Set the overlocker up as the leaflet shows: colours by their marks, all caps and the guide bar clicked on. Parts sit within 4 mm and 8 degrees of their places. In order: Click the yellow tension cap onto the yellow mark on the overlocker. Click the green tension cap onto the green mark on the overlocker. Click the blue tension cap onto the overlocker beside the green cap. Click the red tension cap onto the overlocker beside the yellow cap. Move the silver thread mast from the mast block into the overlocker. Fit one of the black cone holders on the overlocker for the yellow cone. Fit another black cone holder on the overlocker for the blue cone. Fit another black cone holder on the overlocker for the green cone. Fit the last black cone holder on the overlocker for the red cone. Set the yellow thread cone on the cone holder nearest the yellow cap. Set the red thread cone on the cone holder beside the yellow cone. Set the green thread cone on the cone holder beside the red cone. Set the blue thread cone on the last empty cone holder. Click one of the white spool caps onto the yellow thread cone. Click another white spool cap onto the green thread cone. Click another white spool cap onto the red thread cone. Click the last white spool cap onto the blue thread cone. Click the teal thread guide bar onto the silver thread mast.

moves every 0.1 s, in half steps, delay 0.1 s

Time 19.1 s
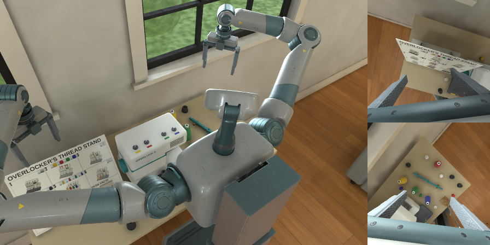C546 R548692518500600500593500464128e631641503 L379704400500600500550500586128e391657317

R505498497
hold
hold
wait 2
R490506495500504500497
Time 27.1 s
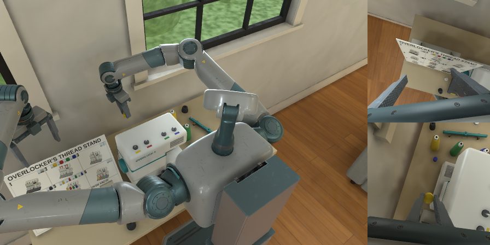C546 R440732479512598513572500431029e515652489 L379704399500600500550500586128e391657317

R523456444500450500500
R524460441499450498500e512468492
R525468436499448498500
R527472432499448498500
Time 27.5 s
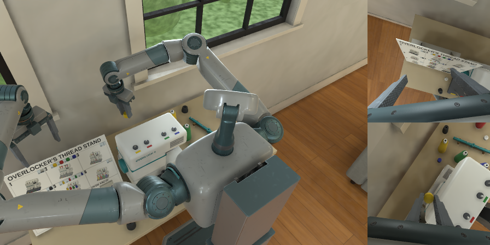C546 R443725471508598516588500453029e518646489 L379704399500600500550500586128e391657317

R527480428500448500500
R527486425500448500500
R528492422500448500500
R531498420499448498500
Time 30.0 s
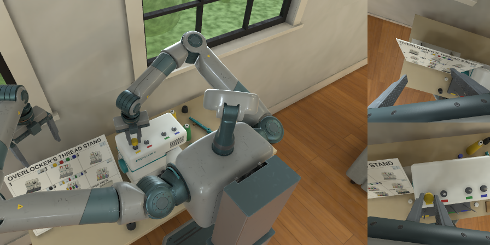C546 R456728434495599516594499533029e515642484 L379704399500600500550500586128e391657318

R504538499
R503536498
R503534498
R504528499
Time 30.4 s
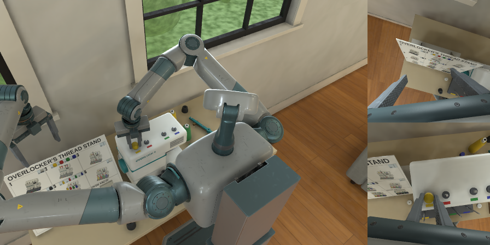C546 R456734434495599516594499533029e514646485 L379704399500600500550500586128e391657318

hold
hold
hold
hold
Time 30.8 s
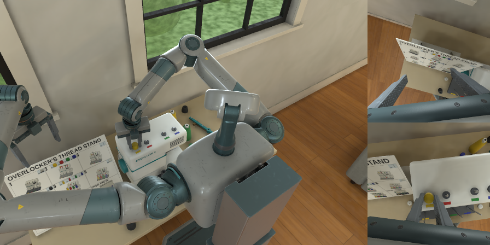C546 R456735433494598517595500533029e513646485 L380704399500600500550500586128e391657318

hold
R504516499
R503508501
R503500501
R503494501
hold
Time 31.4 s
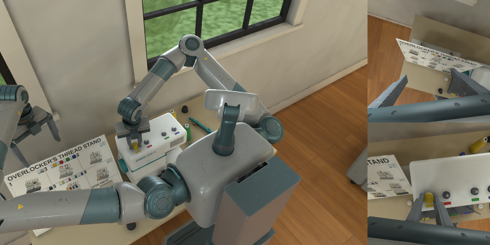C546 R456735433494598517594500533029e513646485 L379704399500600500550500586128e391657318

R503494501500498500500
hold
hold
hold
R503492501500500500517
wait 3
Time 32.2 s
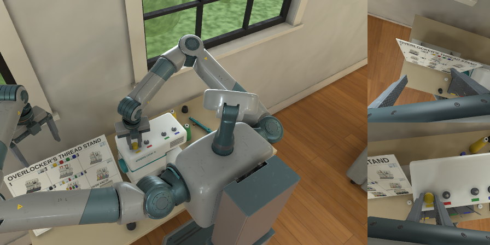C546 R456735433495599516594500533029e514646485 L379704399500600500550500586128e391657318

hold
hold
R504494499
R506480501
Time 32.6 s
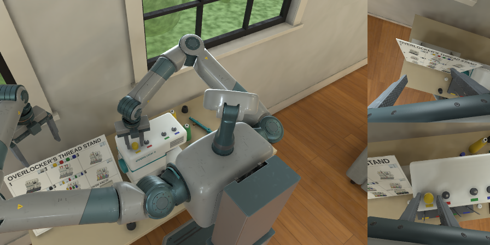C546 R456734434495599516594500533046e514646485 L379704399500600500550500586128e391657318

R514460507
R525442517
R549430535e558458527
R572428556
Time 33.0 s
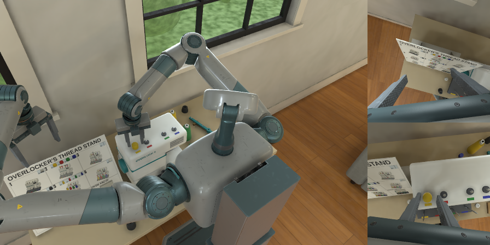C546 R458728435495599516594500533046e519642487 L379704399500600500550500586128e391657318

R594434575500498500500
R608450585497494499500
R617466591493492497503
R619482594492488495500e639516588
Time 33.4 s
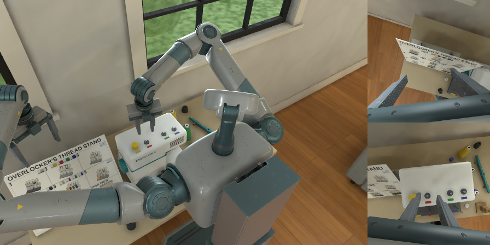C546 R472718447494599515594500535046e537638499 L379704399500600500550500586128e391657318

R620496596492486495504e644530585
R620508596491484494500e648540580
R620520596491484494500e649556575
R618532597490484492500e648566566
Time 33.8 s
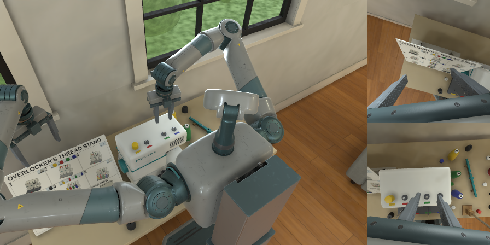C546 R490718462495599510591501542050e561643512 L379704399500600500550500586128e391657317

R614546595491484494504e647574557
R609560591491484494500e640582547
R599574586491484494500e628588538
R589592581491484494500e612592529
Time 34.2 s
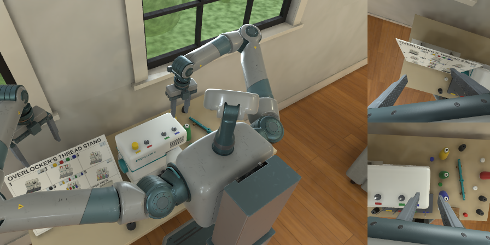C546 R508725477497600504587501550054e584655520 L379704400500600500550500586128e391657317

R576610570494486494500
R560626556495490496500
R545638540
R532644524e522590512
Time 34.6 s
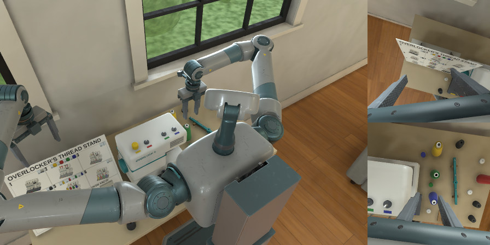C546 R518740487499600500583501556054e595667523 L379704399500600500550500586128e391657317

R521648510e508588512
R512650500e492588510
R505650490e479590509 Le499496506
R501644483
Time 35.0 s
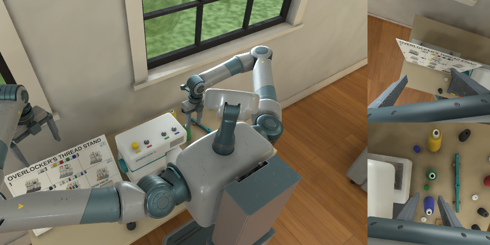C546 R522766490500600500583500556054e597685526 L379704399500600500550500586128e391657317

R500624481
R498594482
R498560487
R500532493
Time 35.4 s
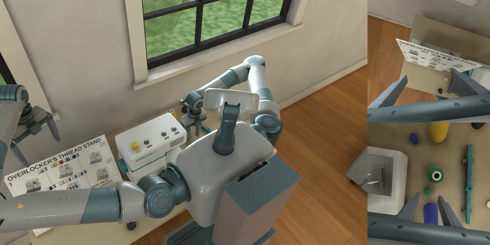C546 R522784488500600500582500557054e594694526 L379704400500600500550500586128e391657317

hold
hold
hold
hold
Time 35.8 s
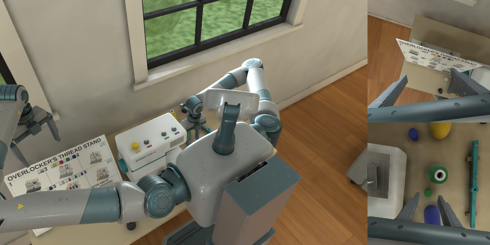C546 R521788487500600500583500556054e593697526 L379704399500600500550500586128e391657317

hold
R500510500
R500524500
R500544500
R502556499
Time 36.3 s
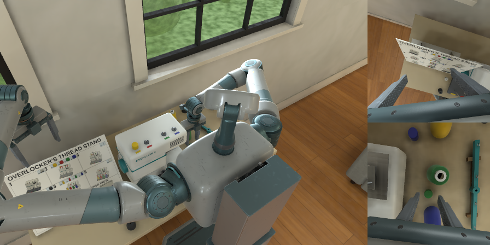C546 R521790487500600500583500556054e593698526 L379704399500600500550500586128e391657317

R502554499
R502542499
R502524499
R502512499
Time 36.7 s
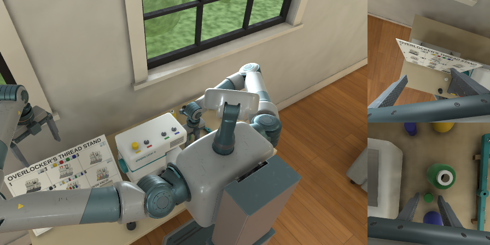C546 R521798487500600500583500556054e592703525 L379704400500600500550500586128e391657317

hold
R503500501500500500460
R503498501500500500460
R503498501500500500461
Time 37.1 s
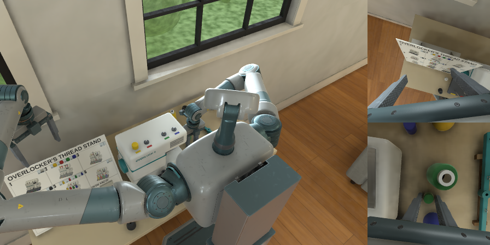C546 R521799487500600500582500557029e592704525 L379704399500600500550500586128e391657317

hold
R502496499
R502484499
R502464499e499476503
R502428499e501450504
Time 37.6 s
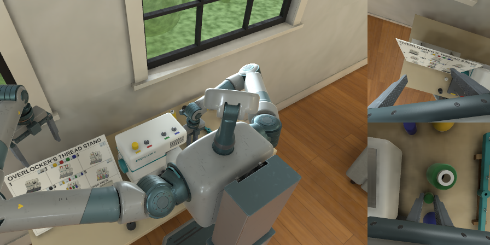C546 R521797487500600500583500556029e592703525 L379704399500600500550500586128e391657317

R503396501
R503368501
R504352499
R507344500e519404497
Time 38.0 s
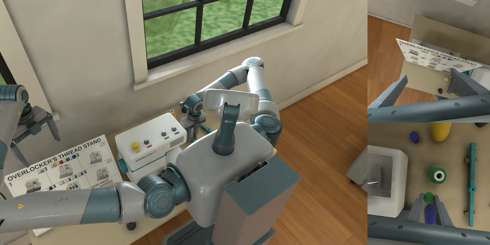C546 R521782487500600500583500556029e593695526 L379704399500600500550500586128e391657317

R509342499e519398492
R512342500
R513342498
R516342499
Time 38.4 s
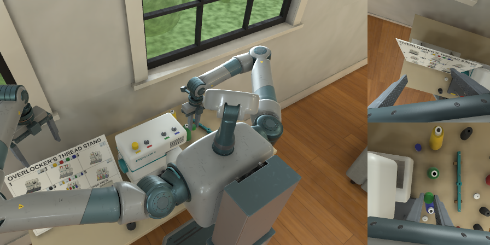C546 R522754487500600500583500556029e598676525 L379704399500600500550500586128e391657317

R518344498e527412480
R517358489e520418480
R506372477e501422480
R479398454e459428484
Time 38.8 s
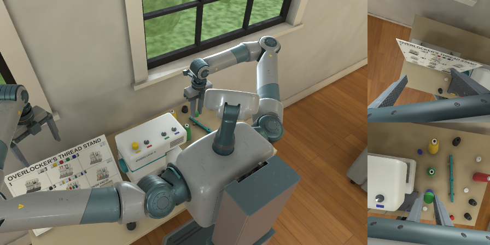C546 R524734487500600500583500556029e602665522 L379704399500600500550500586128e391657317

R448418431e415430486
R419440412e373434485
R399458401e351440480
R388482398e338454475
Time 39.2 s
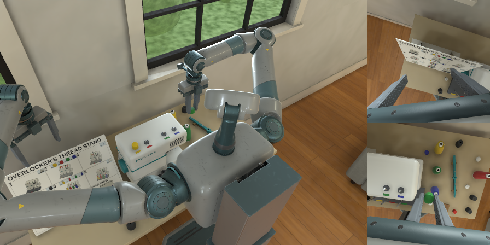C546 R514720474501600500583499557029e586651519 L379704400500600500550500586128e391657317

R385502401e334470470
R386520410e339488466
R392532418e353500465
R411532436
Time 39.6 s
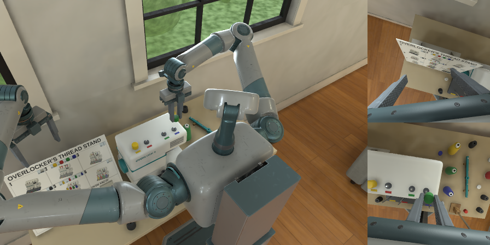C546 R495722460501600500583499556029e560647514 L379704399500600500550500586128e391657317

R436524453
R464514474
hold
hold
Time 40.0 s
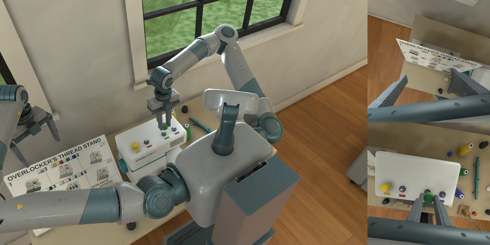C546 R487725454501600500582500557029e550648511 L379704399500600500550500586128e391657317

hold
hold
hold
R502514499
R503528498
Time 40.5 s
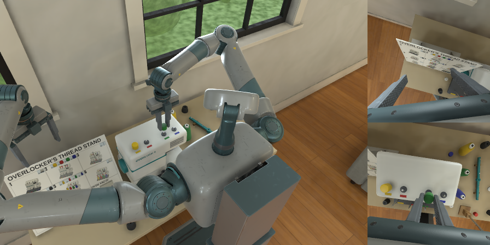C546 R486725454500600500582500557029e549648511 L379704399500600500550500586128e391657317

R503540498
R503542501
R503540501
R504538499
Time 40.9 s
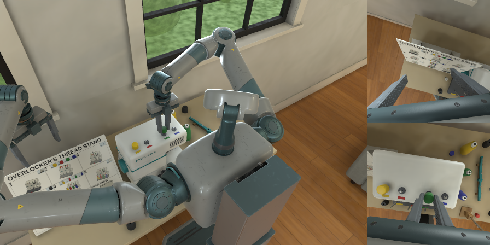C546 R486731454500600500583500556029e548651511 L379704399500600500550500586128e391657317

R503536498
R503534498
R503528501
hold
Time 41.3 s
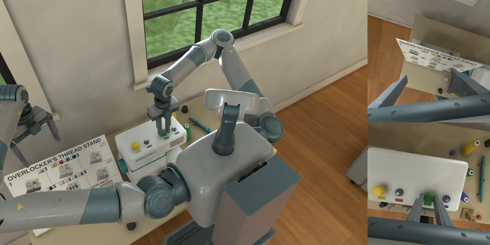C546 R486735454500600500582500557029e547654512 L380704399500600500550500586128e391657317

R503528501
hold
hold
hold
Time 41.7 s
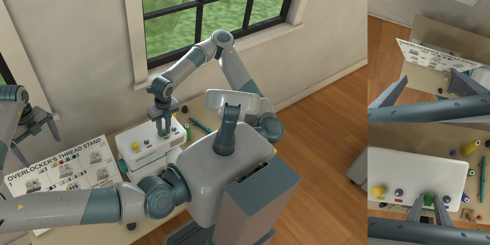C546 R486736454500600500582500557029e547655512 L379704399500600500550500586128e391657318

R503514501e496502498
R503508501
R503500501
R503494501
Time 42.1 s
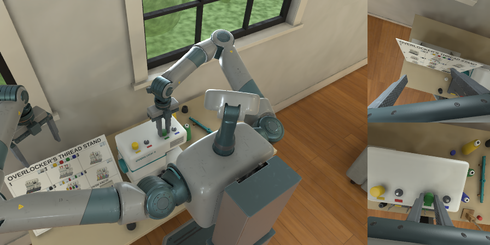C546 R486736454500600500582500557029e547654512 L379704399500600500550500586128e391657318

hold
R503492501
hold
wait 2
R503492501500500500517
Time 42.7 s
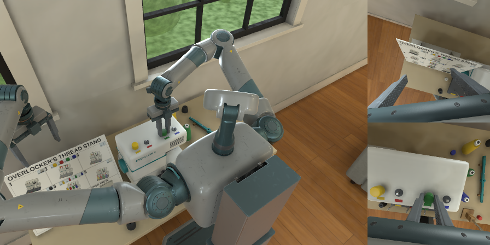C546 R486736454500600500582500557029e547654512 L379704399500600500550500586128e391657317

hold
hold
hold
R503494501
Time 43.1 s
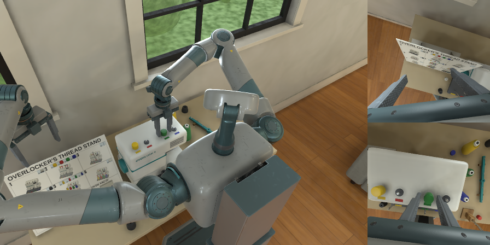C546 R486735454500600500582500557046e547653512 L379704399500600500550500586128e391657317

R501484502
R498468511500504500500
R490454525500510500500
R481444551500520500500
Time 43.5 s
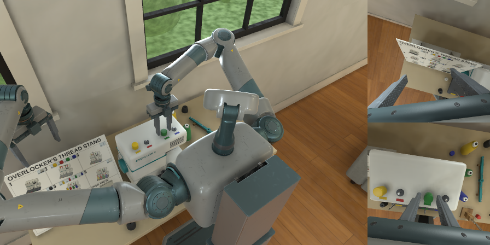C546 R486732455500600500583500556046e548652512 L379704399500600500550500586128e391657317

R469440580501528502500
R462448606500536500500e530488506
R458466623500542500500e527498509
R462490632500546500504e522510512
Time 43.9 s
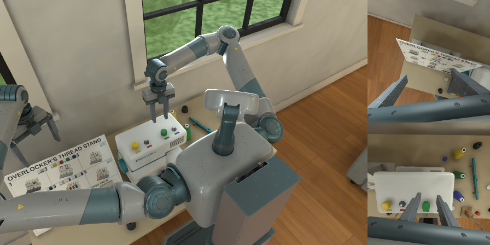C546 R480723470500600499592500540046e553649513 L379704399500600500550500586128e391657317

R470516637501548502500
R479540633503548501500
R488564625503550501500
R495580613503550501504
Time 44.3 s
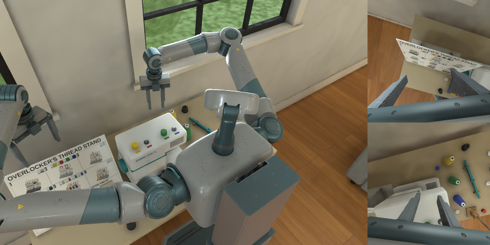C546 R475726488500600499598500518050e556652515 L379704399500600500550500586128e391657317

R502596602503550501500
R507606588503550501500e509558521
R511618576501550502500e509564521
R514626562501550502500e505566518
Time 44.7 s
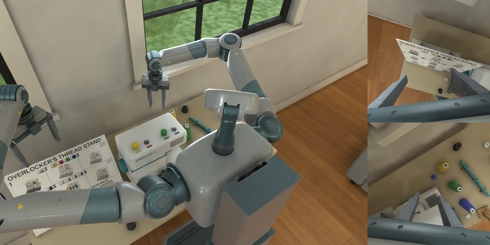C546 R475741504501600500600499491054e558661518 L379704399500600500550500586128e391657317

R517634551501550502500
R520638537501548502500
R522642526501546502500
R524640515501544502500
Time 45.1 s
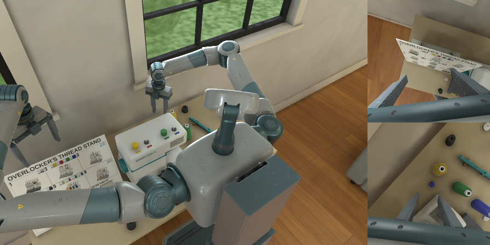C546 R477762512500600499593500464054e559672521 L379704399500600500550500586128e391657317

R525634505501540502500
R523616499500532500500e495560503
R517588496500522500500e491548501
R511556495500514500500
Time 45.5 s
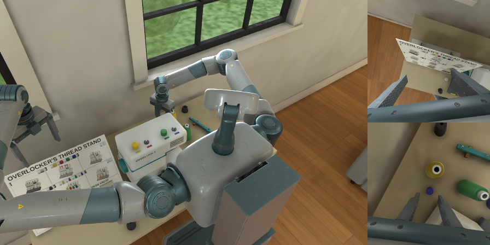C546 R481783514500600500584500446054e560684523 L379704399500600500550500586128e391657317

hold
hold
hold
hold
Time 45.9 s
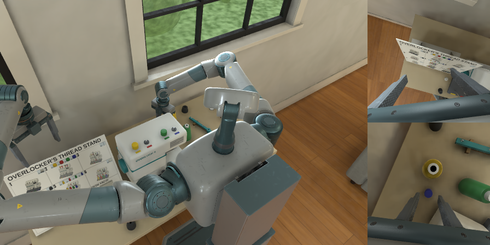C546 R481788513500600500581500442054e560687523 L379704399500600500550500586128e391656317

R503510501
R503522501
R503542501
R502554499
R502554499
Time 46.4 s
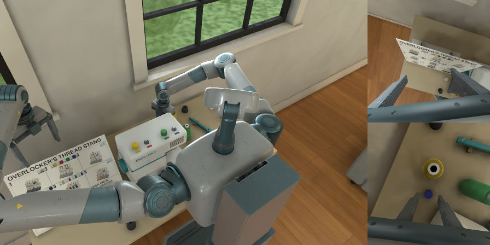C546 R481791513500600500581500442054e559689523 L379704399500600500550500586128e391656317

R502542499
R502526499
hold
hold
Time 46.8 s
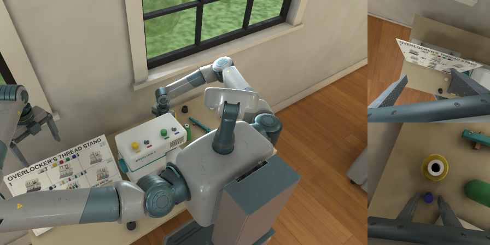C546 R481799513500600499581500442054e558694523 L379704399500600500550500586128e391656317

R503500501501500502460
R503498501500500500460
R503498501500500500461
hold
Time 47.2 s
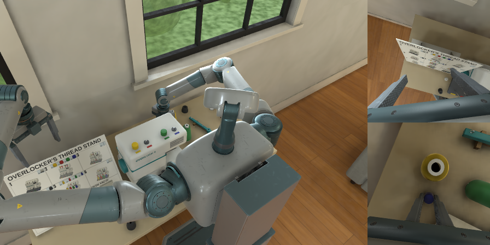C546 R481799513500600500581500442029e558695523 L379704399500600500550500586128e391656317

R502496499
R502488499
R502472499
R502446503
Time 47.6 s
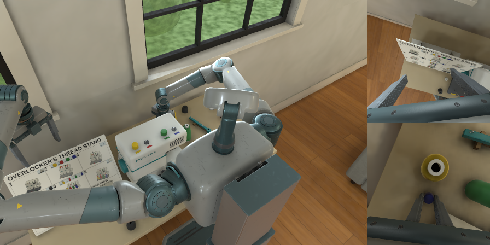C546 R481799513500600500581500442028e558695523 L379704399500600500550500586128e391656317

R501420509
R500392514500496500500
R500372514500492500500e513426501
R499360510500488500500e513418498
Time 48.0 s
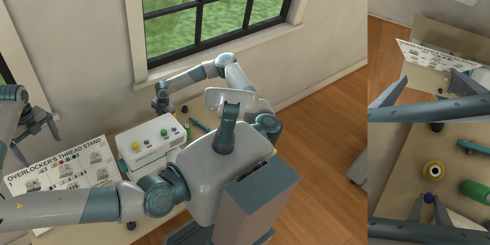C546 R481784515500600500582500443028e561686523 L379704399500600500550500586128e391656317

R499354506500486500500e511416495
R502354496500484500500e510422493
R503356486500482500500e511422491
R506358472500480500500
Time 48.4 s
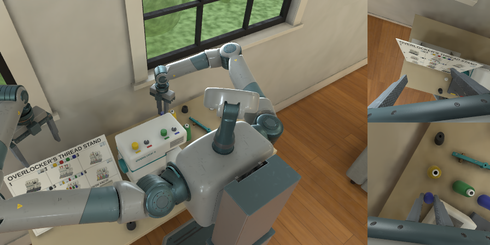C546 R480764515500600500586500449028e563675523 L379704399500600500550500586128e391656317

R509362458500480500500
R512366445499480498500
R518374429499480498500
R524388413499480498500
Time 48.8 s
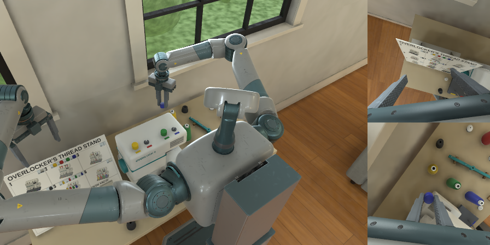C546 R481742509500600500591501459028e565663521 L379704399500600500550500586128e391656317

R529402398500480500500e506436480
R537424385500480500500e506440480
R543442376499482498500e501448480
R549462370499482498500e498458482
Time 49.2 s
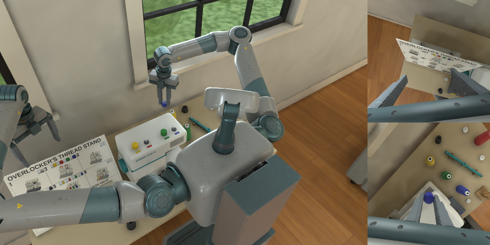C546 R486727493499600501595501469028e567652518 L379704399500600500550500586128e391656317

R552478368497482499500e492466484
R553494372497484499500
R551504381497486499500
R543508405
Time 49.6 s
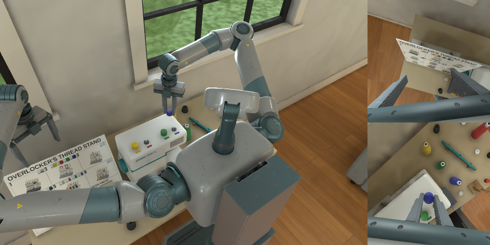C546 R494724471500600501598501479028e566645515 L379704399500600500550500586128e391656317

R532508432499494498500
R519506459
hold
hold
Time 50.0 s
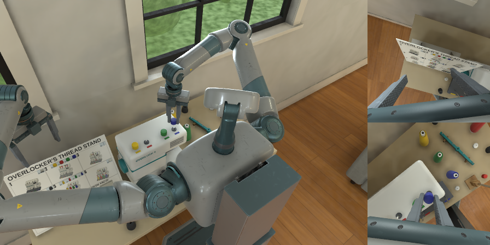C546 R497725462500600501598500481028e564644514 L379704399500600500550500586128e391656317

hold
hold
R502514499
R502528499
R502540499e488522508
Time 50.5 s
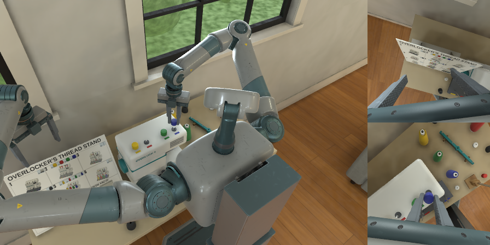C546 R498726462500600500598500482028e563645514 L379704399500600500550500586128e391656317

R503542498e490520507
R503540498
R503538498
R503536498
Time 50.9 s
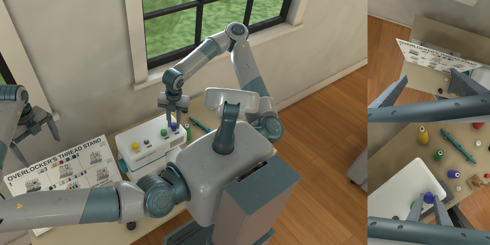C546 R498732462501600500598499481028e561647514 L379704399500600500550500586128e391656317

R502532499
R502528499
R502528499498500501500
hold
